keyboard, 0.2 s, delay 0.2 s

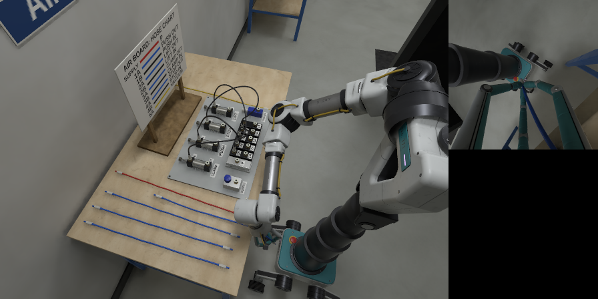R 183 1065 277, 39 92 -7, -89 39 25, 5, tips 0 -9 201, 7 4 201, -8 5 201. Base. Camera 1841, 0 83 56, 100 1 0

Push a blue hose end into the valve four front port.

> x5
